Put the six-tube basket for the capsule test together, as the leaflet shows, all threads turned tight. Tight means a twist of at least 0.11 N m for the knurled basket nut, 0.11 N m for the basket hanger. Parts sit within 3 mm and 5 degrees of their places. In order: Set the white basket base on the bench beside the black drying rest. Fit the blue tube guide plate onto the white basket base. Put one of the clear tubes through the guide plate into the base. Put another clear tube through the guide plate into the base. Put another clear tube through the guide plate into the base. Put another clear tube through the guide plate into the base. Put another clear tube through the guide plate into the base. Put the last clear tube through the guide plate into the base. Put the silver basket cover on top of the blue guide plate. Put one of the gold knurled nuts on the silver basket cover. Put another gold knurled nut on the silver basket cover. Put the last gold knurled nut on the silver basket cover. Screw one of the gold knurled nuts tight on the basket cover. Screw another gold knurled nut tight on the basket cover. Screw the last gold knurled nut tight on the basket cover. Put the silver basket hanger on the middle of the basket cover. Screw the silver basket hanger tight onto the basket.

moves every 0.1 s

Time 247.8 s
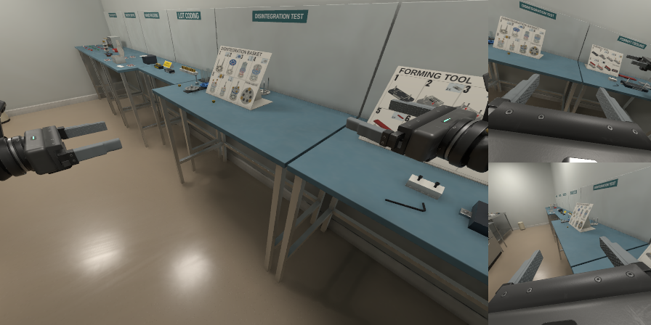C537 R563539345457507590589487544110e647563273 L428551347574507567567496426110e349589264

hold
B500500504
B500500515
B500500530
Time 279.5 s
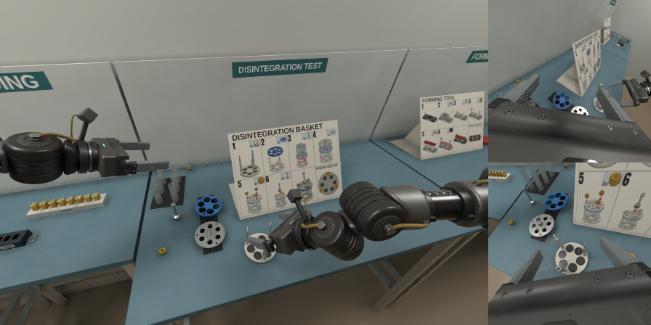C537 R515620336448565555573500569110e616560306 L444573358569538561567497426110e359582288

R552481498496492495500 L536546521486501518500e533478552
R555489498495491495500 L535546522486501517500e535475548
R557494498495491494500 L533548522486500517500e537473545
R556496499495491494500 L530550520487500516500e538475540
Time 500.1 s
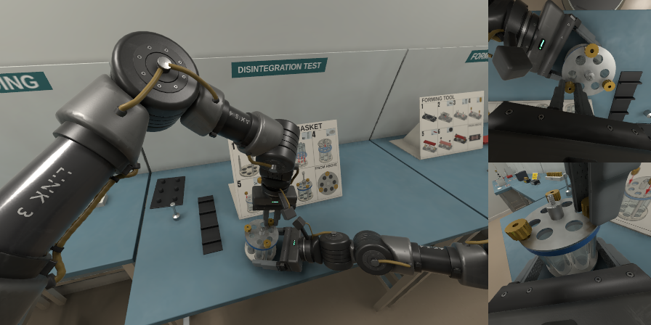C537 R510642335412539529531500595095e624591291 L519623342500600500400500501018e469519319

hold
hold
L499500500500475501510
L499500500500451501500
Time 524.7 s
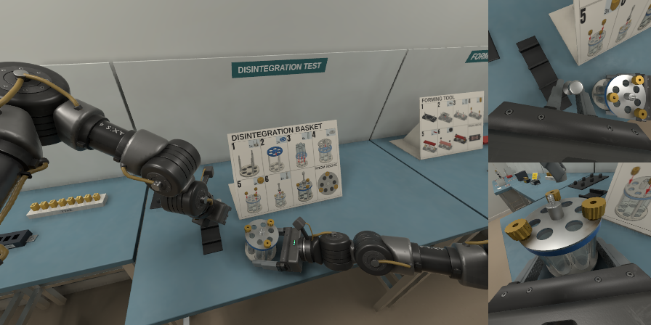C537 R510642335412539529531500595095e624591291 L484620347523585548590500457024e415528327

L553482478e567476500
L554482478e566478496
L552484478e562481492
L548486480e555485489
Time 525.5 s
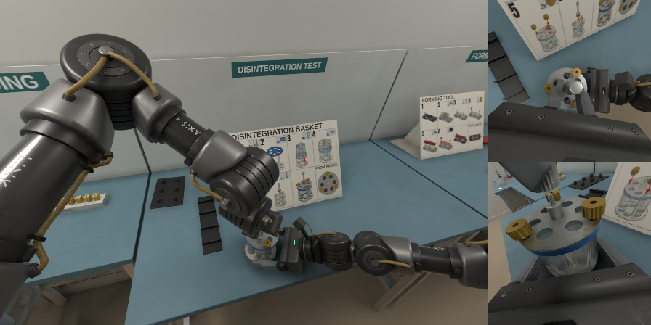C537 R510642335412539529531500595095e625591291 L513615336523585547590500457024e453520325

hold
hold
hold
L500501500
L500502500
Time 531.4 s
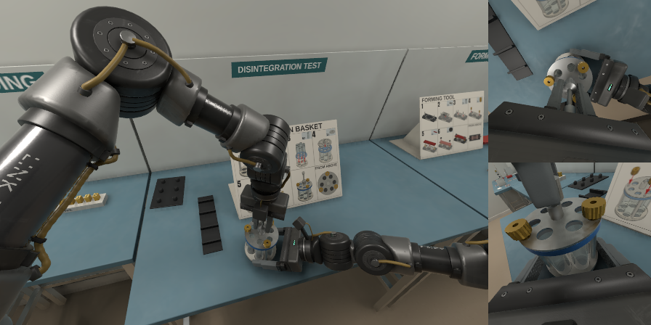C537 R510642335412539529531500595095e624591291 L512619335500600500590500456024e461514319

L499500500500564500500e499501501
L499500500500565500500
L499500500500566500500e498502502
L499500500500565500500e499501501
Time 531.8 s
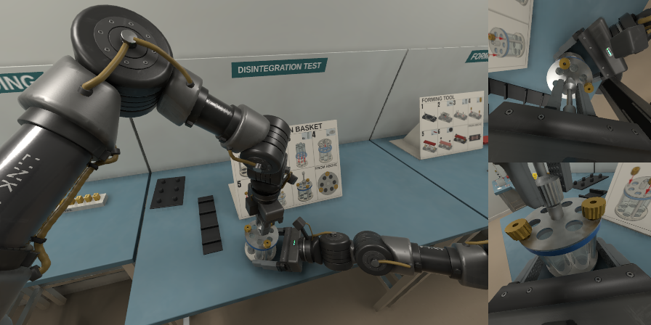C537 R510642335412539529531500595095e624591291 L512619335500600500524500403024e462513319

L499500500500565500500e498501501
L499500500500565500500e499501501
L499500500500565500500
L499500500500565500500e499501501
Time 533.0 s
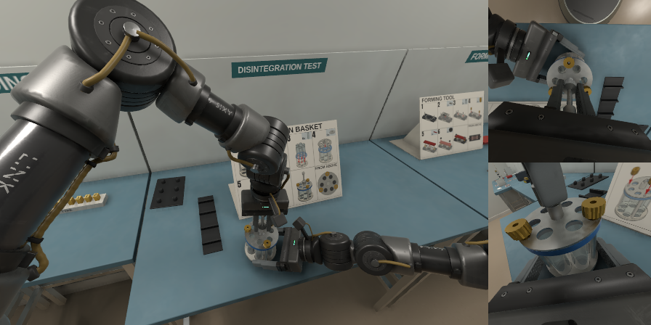C537 R510642335413539529531500595095e624591291 L512619335500600500400500495024e463511317

L499500500500452500500
L499500500499437500500
L499500500499436500500
L500500500500436500500
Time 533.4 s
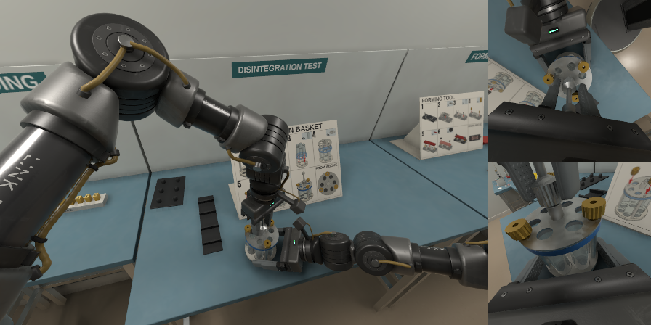C537 R510642335412539529531500595095e625591291 L512619335500600500427500432035e460515321

L501500500500436501500
L501500500500436500500
L501500500500436500500e495512506
L500500500500436500500
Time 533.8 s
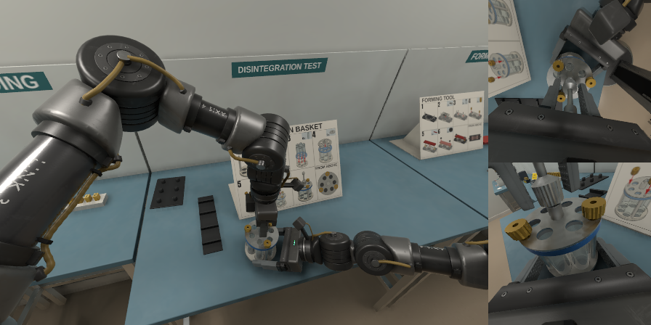C537 R510642335412539529531500595095e625591291 L512619335500600500514500401035e457520324

L500499500500436500500
L500500500500436500500
L500500500500436501500
L500500499500436501500
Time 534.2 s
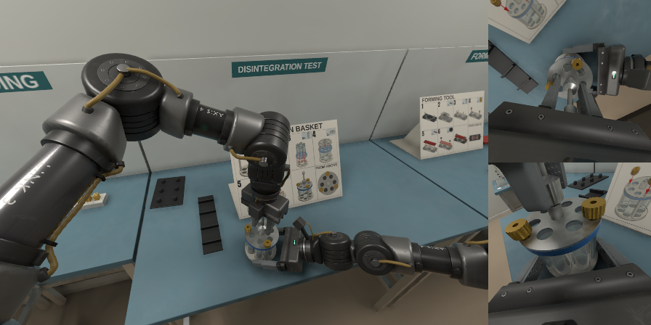C537 R510642335413539529531500595095e625591291 L512619335500600500584500446035e455526326

L500500500500436500500e498510504
L500500500500435500500e499502501
L499500500500436500500
L500500499500436501500e500500500
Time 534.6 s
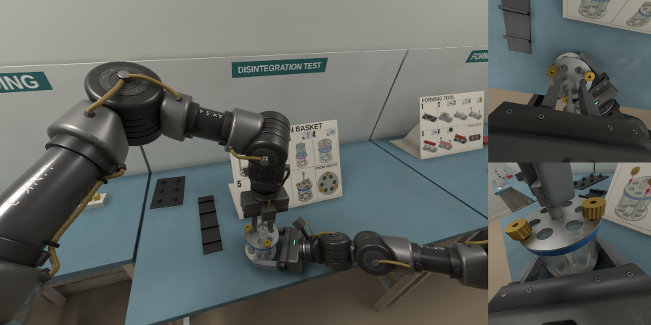C537 R510642335412539529531500595095e625591291 L512619335500600500596500530035e455529327

L500500500500437500500e501500500
L500500500500436500500e502495498
L499500500500435500500e500500500
L499500500500436500500e500500500
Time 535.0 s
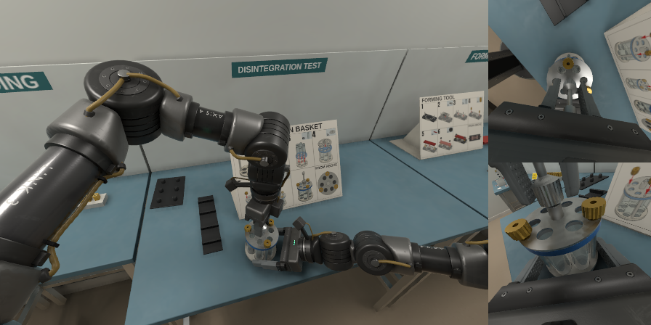C537 R510642335413539529531500595095e625591291 L512619335500600500540500592035e455528327

L500500500500436500500e501501500
L500500500500436500500e500500500
L500500500500436500500e500500500
L500500500500435500500
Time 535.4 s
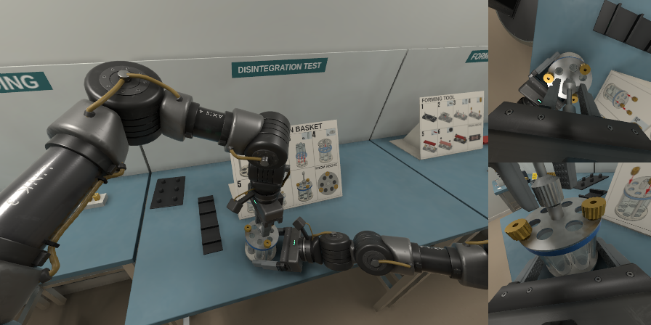C537 R510642335413539529531500595095e625591291 L512619335500600501457500590035e455528327

L500500499500444500466e499506502
L500500499499485500500
L500499500500530500500
L500500500500558500500
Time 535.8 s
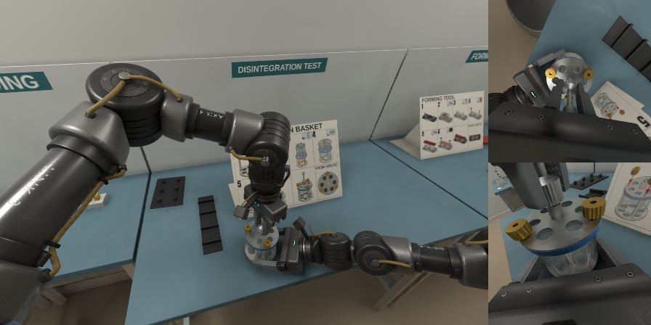C537 R510642335413539529531500595095e625591291 L512619335500600500451500587025e455529327

L500500500500566500500e504485494
L500500500500567500500
L500500500500566500500
L500500500500566500500e505485493
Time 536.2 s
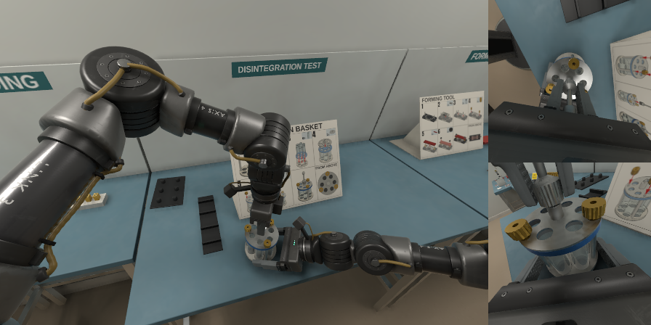C537 R510642335413539529531500595095e625591291 L512619335500600500537500593024e456524325

L500500500500566500500
L500500500500566500500
L500500500500566500500e507485492
L500500500500566500500
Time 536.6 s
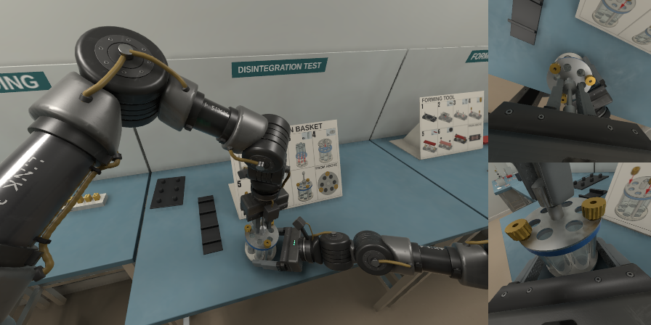C537 R510642335413539529531500595095e625591291 L512619335500600500592500540024e459518322

L499500500500566500500
L499500500500566500500
L499500500500566500500e504493495
L499500500500566500500e500498499
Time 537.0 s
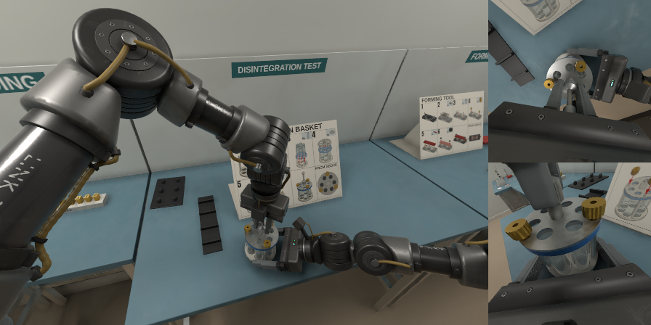C537 R510642335412539529531500595095e624591291 L512619335500600500583500445024e461514320

L499500500500565500500
L499500500500565500500e499501501
L499500500500566500500e499501500
L499500500500566500500e498502501
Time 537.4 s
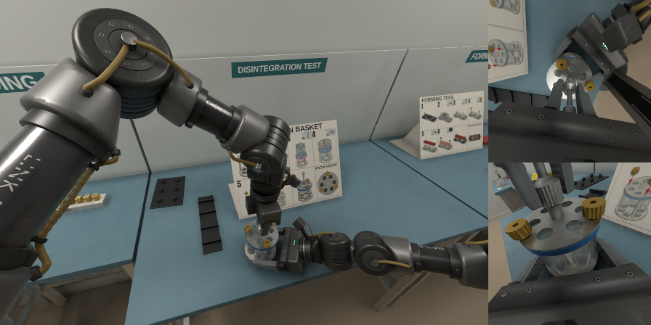C537 R510642335412539529531500595095e624591291 L512619335500600500511500401024e461514320

L499500500500566500500e499500500
L499500500500566500500e500499500
L499500500500566500500e499500501
L499500500500566500500e501500500
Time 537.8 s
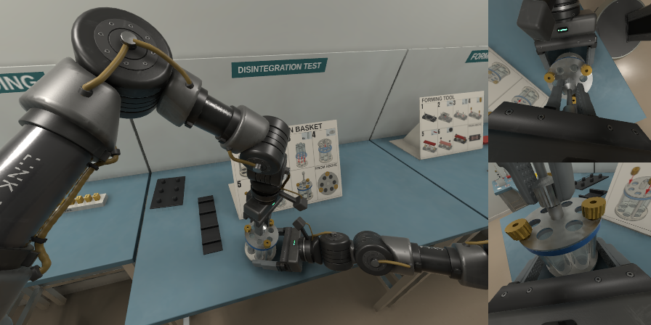C537 R510642335412539529531500595095e624591291 L512619335500600500438500422024e461514320

L499500500500566500500e500501500
L499500500500566500500
L499500500500562500500
L499500500500542500500
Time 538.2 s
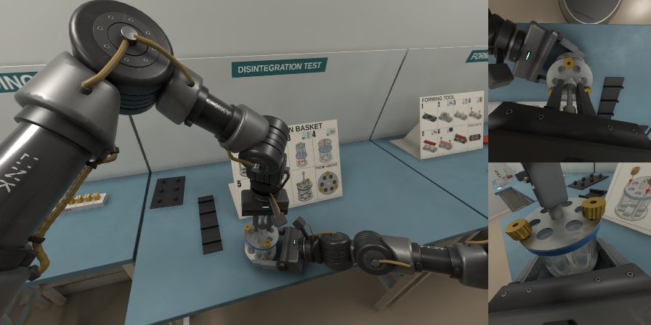C537 R510642335413539529531500595095e625591291 L512619335500600500400500505024e462512318

hold
L499500500500504501500
hold
hold
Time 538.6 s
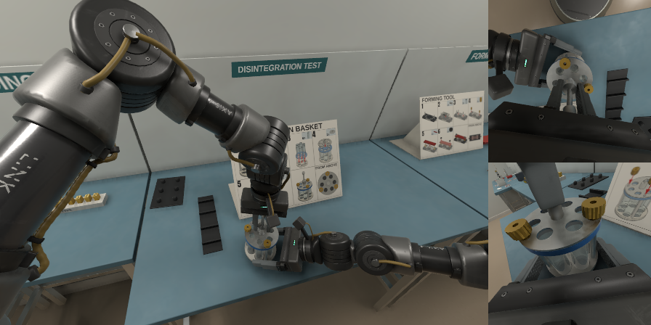C537 R510642335412539529531500595095e625591291 L512619335500600500401500514024e463511318

L499500500500475500510
L499500500500450500500
L499500500500436500500
L500499500500434500500
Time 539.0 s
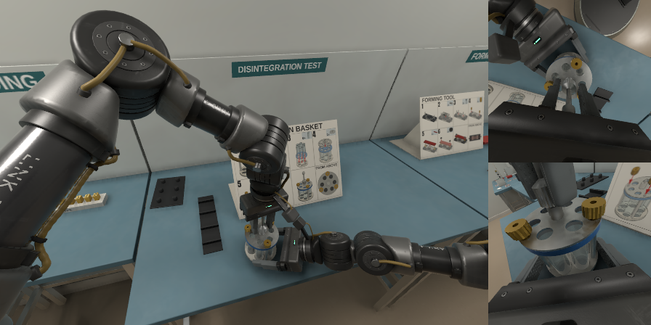C537 R510642335412539529531500595095e625591291 L512619335500600500412500452034e461514320

L501500500500434500500
L501500500500434500500
L500500500500435500500
L500500500500434500500
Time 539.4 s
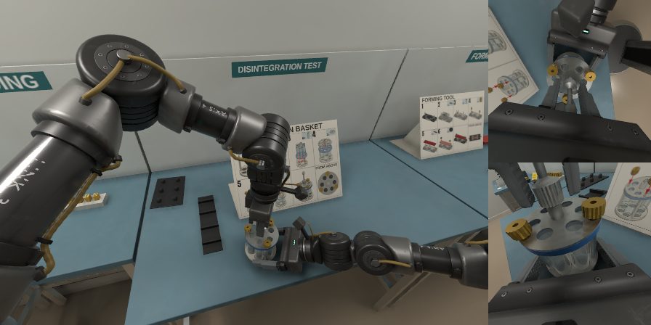C537 R510642335413539529531500595095e625591291 L512619335500600500471500404034e457520324

L500500500500434500500
L500500500500434500500e496512506
L500500500500434500500
L500500499500435500500
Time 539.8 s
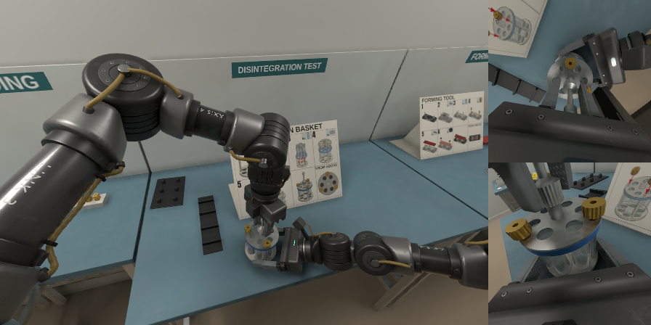C537 R510643335413539529531500595095e625591291 L512620335500600500564500423034e455526326

L500500499500434500500e497511504
L500500500500434500500e500503501
L500500500500433500500
L500500500500433500500e501500500
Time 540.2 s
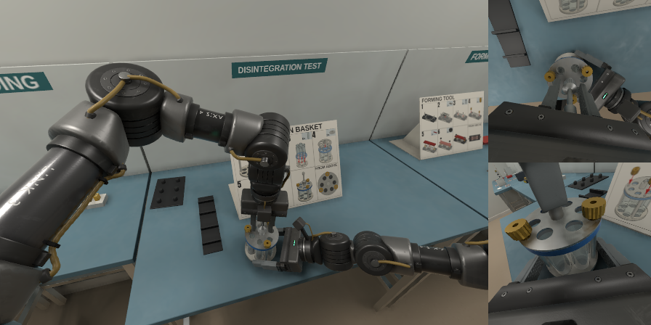C537 R510643335413539529531500595095e624591291 L512620335500600500600500502034e455529328

L500500500500434500500
L500499500500434500500e502496498
L500500499499434500500e500501500
L500499500500435500500e501495498
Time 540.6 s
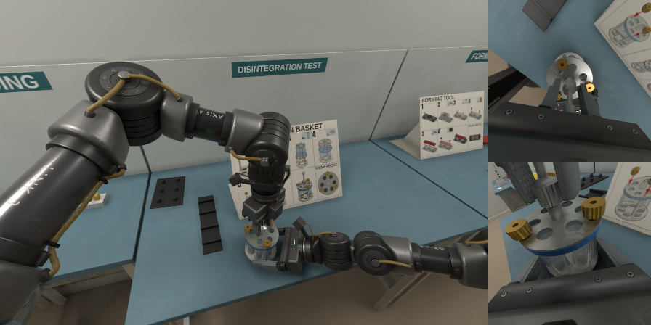C537 R510642335413539529531500595095e625591291 L512619335500600500562500579034e455529327

L499500500500434500500e500500500
L499500500500434500500e501497499
L500500500499434500500e500503501
L500500500500434500500e501500500
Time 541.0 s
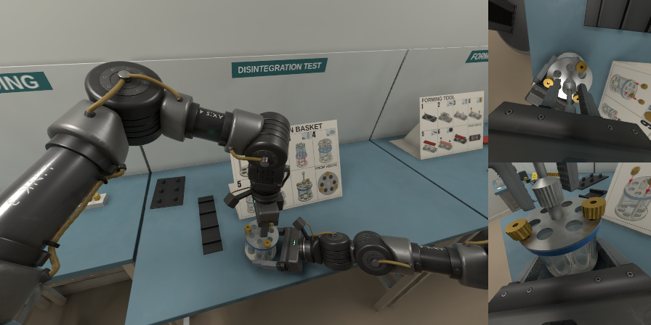C537 R510642335413539529531500595095e625591291 L512619335500600500478500598034e455528327

L500500500500434500500e500501500
L500500500500442500466
L500500500500483500500
L500500500500529500500e502494498
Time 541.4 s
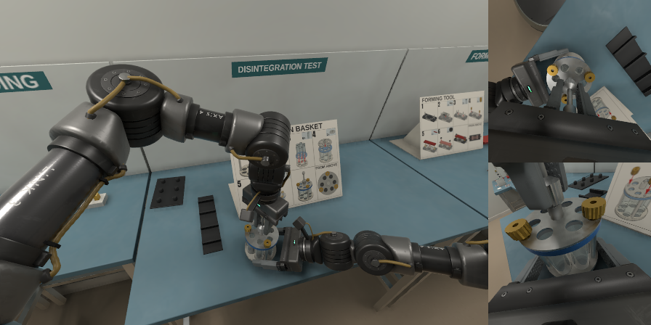C537 R510642335412539529531500595095e625591291 L512619335500600500429500571025e455529328

L499500500500558500500
L499500500500566500500e504484494
L499500500500566500500
L499500500500567500500
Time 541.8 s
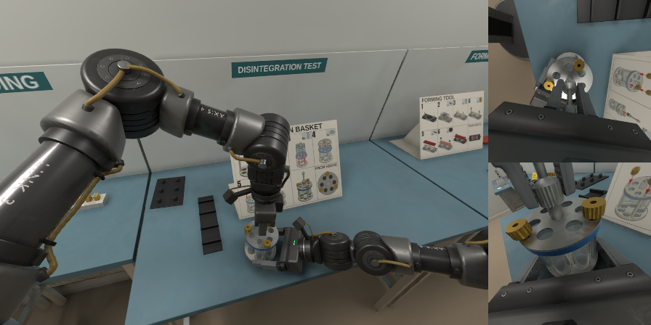C537 R510642335413539529531500595095e624591291 L512619335500600500515500599024e456524326

L499500500500566500500e507485492
L499500500500566500500
L499500500500566500500
L499500500500566500500e508485491
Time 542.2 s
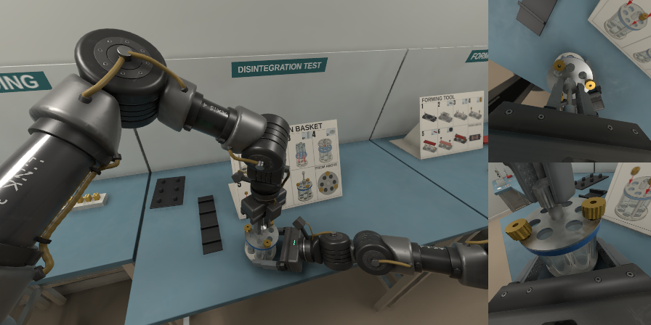C537 R510642335413539529531500595095e624591291 L512619335500600500586500551024e458519323

L499500500500566500500
L499500500501566500500
L499500500501566500500e505494496
L499500500500566500500
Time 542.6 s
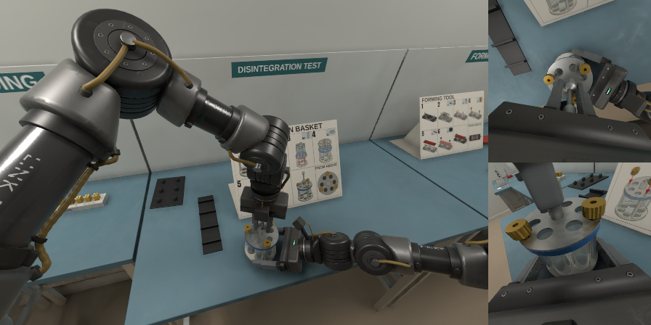C537 R510642335412539529531500595095e624591291 L512619335500600500594500466024e461514320

L499500500500565500500e501500500
L499500500500566500500e499501501
L500500500500566500500
L500500500500567500500e500501500
